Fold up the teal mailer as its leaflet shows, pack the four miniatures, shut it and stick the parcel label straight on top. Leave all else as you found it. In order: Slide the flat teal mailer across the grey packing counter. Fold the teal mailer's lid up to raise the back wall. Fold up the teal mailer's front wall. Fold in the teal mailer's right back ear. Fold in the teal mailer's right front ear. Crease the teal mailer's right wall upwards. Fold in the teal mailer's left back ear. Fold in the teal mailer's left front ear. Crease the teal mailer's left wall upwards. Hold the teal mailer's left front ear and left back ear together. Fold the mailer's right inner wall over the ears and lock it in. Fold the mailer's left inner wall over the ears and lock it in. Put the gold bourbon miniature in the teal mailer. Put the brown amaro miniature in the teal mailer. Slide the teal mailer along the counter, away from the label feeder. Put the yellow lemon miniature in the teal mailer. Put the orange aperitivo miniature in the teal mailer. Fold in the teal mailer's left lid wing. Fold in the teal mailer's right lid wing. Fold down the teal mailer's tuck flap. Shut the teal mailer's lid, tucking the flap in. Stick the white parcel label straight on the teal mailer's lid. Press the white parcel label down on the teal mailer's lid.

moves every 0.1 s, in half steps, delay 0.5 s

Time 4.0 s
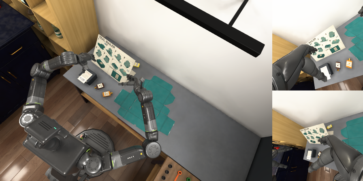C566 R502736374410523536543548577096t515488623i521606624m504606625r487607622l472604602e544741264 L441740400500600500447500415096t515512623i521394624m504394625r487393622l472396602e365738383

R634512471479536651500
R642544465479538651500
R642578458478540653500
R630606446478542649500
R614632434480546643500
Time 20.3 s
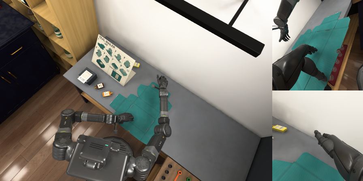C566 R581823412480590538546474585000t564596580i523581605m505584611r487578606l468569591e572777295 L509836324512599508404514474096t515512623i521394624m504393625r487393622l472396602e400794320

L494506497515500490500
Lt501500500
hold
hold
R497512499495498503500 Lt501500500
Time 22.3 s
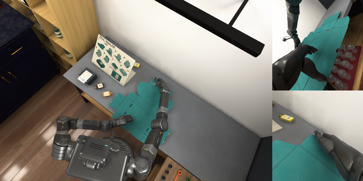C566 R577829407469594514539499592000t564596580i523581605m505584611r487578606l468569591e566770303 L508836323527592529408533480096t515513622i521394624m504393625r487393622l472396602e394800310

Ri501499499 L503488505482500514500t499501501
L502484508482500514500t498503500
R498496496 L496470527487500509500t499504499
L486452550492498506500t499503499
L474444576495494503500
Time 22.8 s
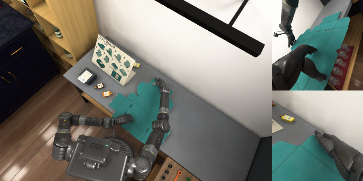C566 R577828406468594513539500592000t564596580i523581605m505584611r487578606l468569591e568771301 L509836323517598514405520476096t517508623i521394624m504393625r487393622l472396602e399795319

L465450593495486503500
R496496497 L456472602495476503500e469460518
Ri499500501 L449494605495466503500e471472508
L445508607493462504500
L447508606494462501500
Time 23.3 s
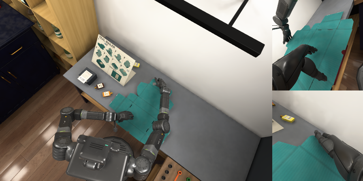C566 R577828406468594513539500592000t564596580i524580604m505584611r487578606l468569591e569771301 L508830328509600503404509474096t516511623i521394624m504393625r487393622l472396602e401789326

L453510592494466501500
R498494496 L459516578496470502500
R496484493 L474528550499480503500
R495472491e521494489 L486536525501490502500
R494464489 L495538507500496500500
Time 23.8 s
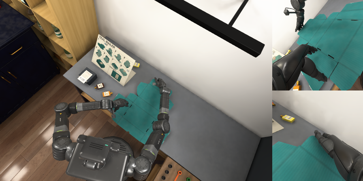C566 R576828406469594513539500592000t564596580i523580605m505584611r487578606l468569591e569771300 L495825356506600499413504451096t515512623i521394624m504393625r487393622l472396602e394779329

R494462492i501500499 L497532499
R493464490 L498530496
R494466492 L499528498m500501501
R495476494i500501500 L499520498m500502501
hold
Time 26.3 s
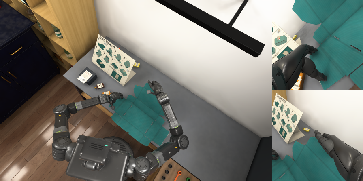C566 R554781373468594515524493597000t564596580i523580605m505584611r487578606l468569591e596765276 L488837370506600498424504435096t515510623i521394624m505393626r487393622l472396602e394783327

R457504408481476503500 Lm499504501
R458512409479474502500
R458520411478474500500
R465534419479476499500
R475550430484480499500
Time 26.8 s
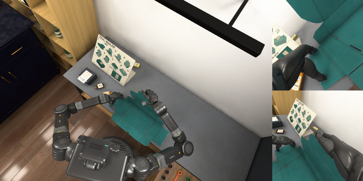C566 R541775348467594504508498600000t564596580i523580605m505584611r487578606l468569591e602762265 L488837370506600498424503436096t515510623i521394624m504393625r487393622l472396602e394783327

R484562439487484500500
R488566446487488500500
R493570452486488498500
R497572459487488498500i500500501 L496506497t502499500
R499570460493490499500
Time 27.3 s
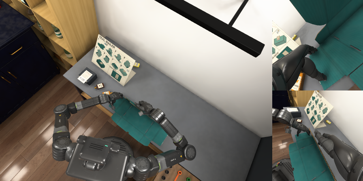C566 R533781328468593484489513599000t564596580i523580605m505584611r487578606l468569591e604761260 L489837370506600498423503436096t515509623i521394624m504393625r487393622l472396602e394783327

R497566454 Lm500505501
R497562450504500500500
R497558450507502501500
R499544462i500501500
R497522481
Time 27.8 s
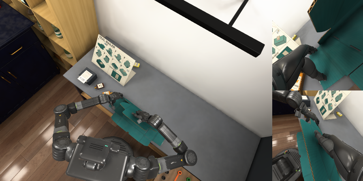C566 R531798315471591470479524595000t564596580i523580605m505584611r487578606l468569591e605764251 L489837370506600498423503436096t515509623i521394624m504393625r487393622l472396602e394783327

R498506496502500499500
hold
Rm501499501 Lm499505501
hold
R496490509 Lt502499500
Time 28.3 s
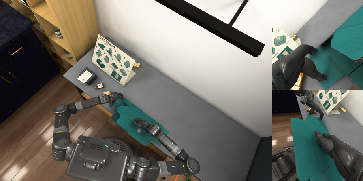C566 R531811304470592473478521595000t564596580i523580605m505585611r487578606l468569591e607762238 L488837370505600498424503436096t515509623i521394624m504393625r487393622l472396602e394783327

R489472526497500499500m500499501e498510535
R483456541496500500500
R479450547
R496442540497500499500
R526430529500502500500 Lt502499501
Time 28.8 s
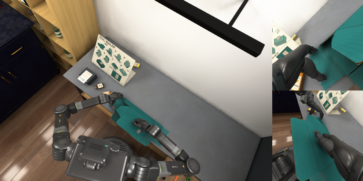C566 R531811304471592474478520595000t564596580i523581605m505584611r487578606l468569591e607762238 L489837370506600498423503436096t515509623i521394624m504394625r487393622l472396602e394783327

R550416523504508500500m499501500 Lm500505502
R561414522512514501500
R555422523514516502500i500500499m500501499
R546440523512514501500 Lm500504501
R537454524509512500500i500499499
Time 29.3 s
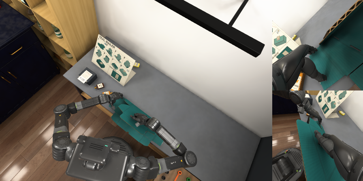C566 R529800313471591472478523595000t564596580i523581605m505583612r487578606l468569591e605765249 L489837370506600498423503436096t516510623i521394624m504394625r487393622l472396602e394783327

R535460525509512500500
R544462533510512502500 Lt501499500
R558468547513516500500i500500501
R568478557515518499500 Lm500503500
R571488562515520499500
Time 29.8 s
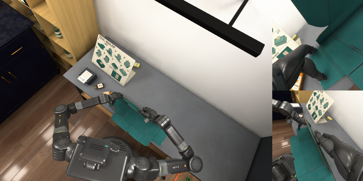C566 R543782320467593484490513599000t564596580i523581604m505584611r487578606l468569591e608754243 L489837370506600498424503436096t516509623i521394624m504394626r487393622l472396602e394783327

R567496560515518499500
R559502553512516498500
R550504544511514499500 Lt500499500
R540506538508510498500
R533506533506508499500
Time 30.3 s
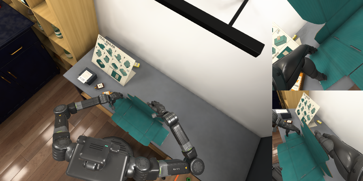C566 R556775331466594497502504600000t564596580i523581605m505584611r487578606l468569591e609752241 L488837370506600498424503436096t516509623i521394624m504394626r487393622l472396602e394783327

R525508527504506498500
R519510524
R518510522
R517508520500502500500
R517508520500504500500
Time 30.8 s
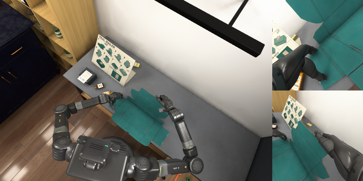C566 R570776343467594510513494599000t564596580i523581605m505584611r487578606l468569591e609753243 L488837370505600498424503435096t516509623i521394624m504394625r487393622l472396602e394783327

R519510519 Lm500503501
R520512521500504500500
R531506507 Lt500499500
R549498481
R569490455501502497500 L495494494
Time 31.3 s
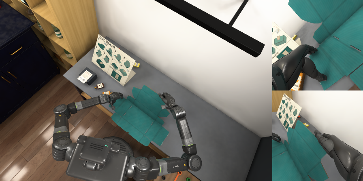C566 R575779349467594511516494599000t564596580i523581605m505584611r487578606l468569591e608756246 L489837370506600498424503435096t516509623i521394624m504394625r487393622l472396602e394783327

R577490440501502497500 L493476490t499498500
R573498428501510493500 L495460487498504501500t499496502i500505501m500509501r500505500l500503502
R558512420502518486500 L502456486499512498500t499498502m500504500
R536526414501528477500 L506460481499520498500
R516538413501534472500 L510458479499526498500t500501500m500498499
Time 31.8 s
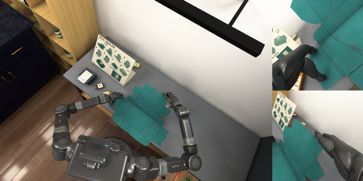C566 R586781348468594512518494598000t564596580i523581605m505584611r487578606l468569591e608755243 L488837370505600498424503435096t516509623i521394624m504394625r487393622l472396602e394783327

R500546417502538470500e480414440 L513456477499530498500
R494550424502538470500 L514456479498530496500
R494548429503538471500 L516456478498530496500e505472518
R496542437502534474500 L516452478498532496500
R496532448504528478500 L517452476499532498500
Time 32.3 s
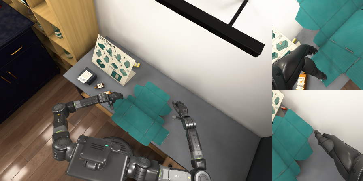C566 R600784331481597517532489594000t564596580i523580605m505584611r487578606l468569591e609739224 L489829367505600496418502443092t515507625i521399625m504400626r488398622l472399604e392780328

R498518470502518486500 L513458477499530498500
L512462480498526496500
L509470486498520496500
L506476490499516498500
L502486495
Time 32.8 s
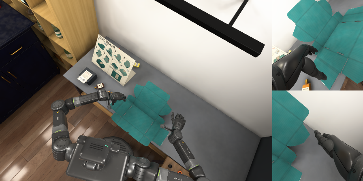C566 R601796313510597521555477581000t564596580i523580605m505584611r487578606l468569591e606725214 L493818361506600494406504466094t515508624i521399625m504399625r488398622l472399604e392773332

L499494498500504500500
hold
hold
hold
hold
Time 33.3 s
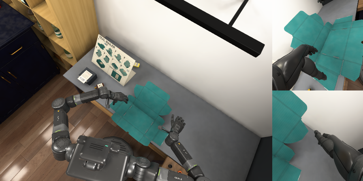C566 R601798311515597520558474577000t564596580i523580605m505584611r487578606l468569591e606726214 L496810357507599492401505485094t515508624i521399625m504399625r488398622l472399604e395770335

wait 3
Rt503498502i500501502
Rt512478515i499506511m500503504r500501502
Rt506447533i499516518m499509509r500508508l501505506
Rt478419542i498522516m499515512r500518513l503517513
Rt443412530i499519507m499514509r501521512l503531511
Rt450441514i499508501r501517507l502531503
Rt465468500m500506503l501518498
Rt486488497m500505501r500504501l501505499
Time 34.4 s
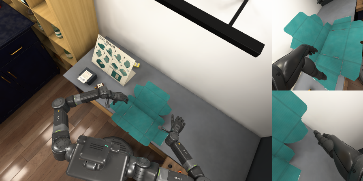C566 R601798311515597520558474577000t568591583i523582609m505585612r487579606l468569591e606726214 L496810357507599492401505485094t515508624i521399625m504399625r488398622l472399604e395770335

Rr500503500l501500500
hold
Rr500502500 B498501496
B493502485
L497498499 B485505469
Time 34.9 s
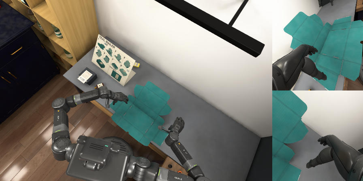C566 R601798311515597520558474577096t520492624i521606624m504604625r488604621l471605602e606726214 L496810357507599492401505485094t515508624i521399625m504399625r488398622l472399604e395770335

R495496496502500499500 B476508452
B470510440
B466511431
B465512428
B465513429
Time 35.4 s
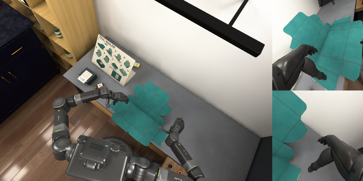C566 R602798307516597520560475576096t516488623i521606624m504606625r488607621l473601604e603726206 L498811355506599492401505488094t515508624i521399625m504399625r488398622l472399604e397770336

B467512433
B472510443
R499498503 B479507455
B486505471
B494502487
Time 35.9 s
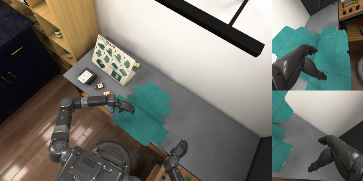C566 R602798260520597516576474560096t516488623i521606624m504606625r488607621l473601604e578726161 L512810332504599491401505511094t515508624i521399625m504399625r488398622l472399604e410770337

hold
hold
hold
hold
hold
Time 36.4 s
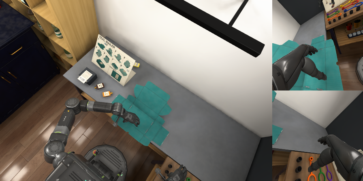C566 R594797228523596513585474546096t516488623i521606624m504606625r488607621l473601604e559726138 L518810314503599490404505528094t515508624i521399625m504399625r488398622l472399604e418770336

hold
hold
hold
R480508517504492498500t499502500i500495501m500496500r500497500l500496502 L508506525503506501500t500502500i500498500m500498500r500498500l500499499
R458518536506484495500t499508501i500489501m500491500r500491500l500492504 L517514550505512502500t500504499i500495499m500495500r500495500l500497498
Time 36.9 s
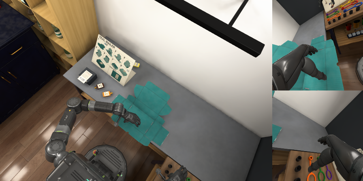C566 R595798229523597512585474547096t516488623i521606624m504606625r488607621l473601604e559726139 L519810314503599490404505527094t515508624i521399625m504399625r488398622l472399604e418770336

R433530553512476492500t500511501i500486501m500487500r500487500l500489505 L528520576510520502500t500504499
R424536562513472491500t500515501i500488500m500487501r500488500l500488503 L532528587510524502500
R416538568515470490500t500513501i500489500m500487501r500488500l500488501 L534538591512524501500
R419538569515468490500t500512500i500489500m500488500r500488500l500488500 L531550581509520500500
R417538570515468490500t500512500i500488500m500488500r500488500l500497500 L523562558507514501500
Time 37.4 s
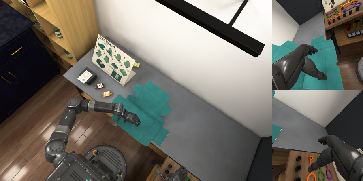C566 R594798230523596514584473548096t515488623i521604625m504606625r488607621l473600604e560726139 L519811315502600491404505529095t515508624i521399625m504398625r488398622l472399604e418770336

R416540568513468491500t500510500i500490500m500489500r500488500l500497500 L513568534
R416538568515470490500t500508500i500495500m500495500r500495500 L506562515
R418538567515468490500t500502500i500498500m500496500r500495500 L503550510
R417538566516468492500t500503500i500499500 L500538504
R420538566516468492500t500503499i500497499m500497499 L498534501
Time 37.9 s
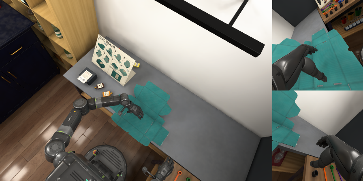C566 R576807245525592530568461562064t515507625i521585626m504586626r488588621l473581609e565741145 L526819336500600498411501545096t515512623i521394624m504394625r487393622l473399604e431770334

R420538566515470490500t500502500i500499500m500499500e488580547 L497532499
R420538566513470491500e487574549 L497530499
R419538569515468490500e482572552 L498518501
R421538568515468490500e477570550
R421540568515468490500e473568552 Lm499499501
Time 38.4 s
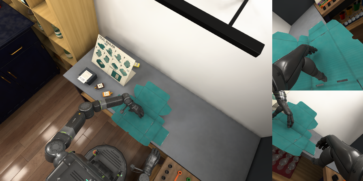C566 R554818265521584549544447572043t515517625i521575626m504576625r488576621l473578609e566767157 L529834341499600499412500548096t515512623i521394624m504394625r487393622l473399604e438775329

R423542569513470491500e470564556 L497512499502500504500
R434552564511478494500e468562555
R450558560507486496500 L496512500m498498502
R471552553502492499500
R493534551
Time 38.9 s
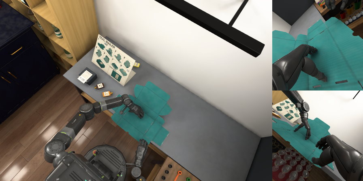C566 R533827282513576564519434573041t515519625i521575626m504575625r488576621l473578609e561785170 L529838341502600499412502548096t515512623i521394624m505394624r487393622l473399604e438777328

R508518546500500500500
R512508536
R508500520
Lm498497500
hold
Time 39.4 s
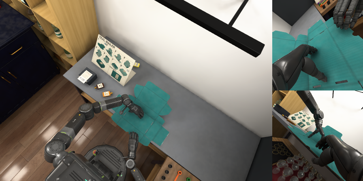C566 R520839295506571570506429571041t515519625i521575626m504575625r488576621l473578609e555797180 L529837341502600500412502548096t515512623i521394624m505394625r487393622l473399604e438777328

hold
hold
hold
R503500501
R505502502 Lm497497500
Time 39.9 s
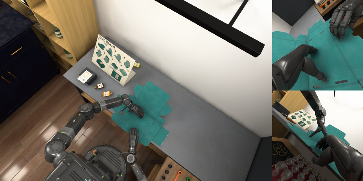C566 R521841303506571570506429571041t515519625i521575626m504575625r488576621l473578609e553799186 L529837341503600500412503548096t515512623i521394624m504394626r487393622l473399604e438777328

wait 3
R500486500
R499470498498500501500t500501500i500499500r500498500l500498500
R502456499495502503500t500505499i500497499m500498499
R503452501492504506500t501510498i500495499m500497499r500494500l500493500e526474507 Lm498496500
R506450508490506507500t501518496i500492498m500495499e529470517
R511450512488508508500t501521495i500491498m500495499e530470523
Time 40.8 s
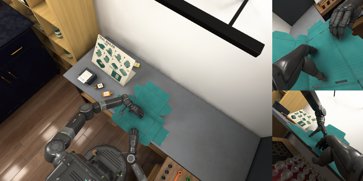C566 R522841303506571570506429571041t515519625i521575626m504575625r488576621l473578609e553799186 L529837341502600500413502548096t515512623i521394624m504394625r487393622l472399604e438777328

R516456519487508509500t502527491i500488497m500494498l500499500e529470530 Lm499497501
R519460524485510510500t502520494i500493499m500497499
R526462532485510515500t501513497m500496500r500497500l500497500 Lm500497501
R528466537484510517500t500507499i500500501r500495500l500495500
R535470541486512521500t499486504i500509503m500502502r500501500l500501500 Lm501497500
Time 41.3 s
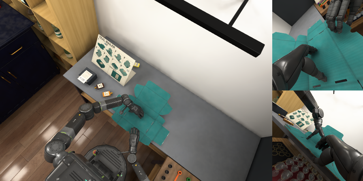C566 R523831303505575566511434574030t516525623i521568624m504571624r488570621l473571609e559793188 L529837341502600500412502548096t515512623i521394624m503393625r487393622l472399604e438776328

R539476541487512523500t499485504 Lt501500500m501498500
R544482541490512521500t499487502
R547490539491512518500r500501500 Lm503500501
R548498536494510514500t498506499e510480528 L494514497
R545504535496510513500t498510499e508482525 Lt500502499m504503501
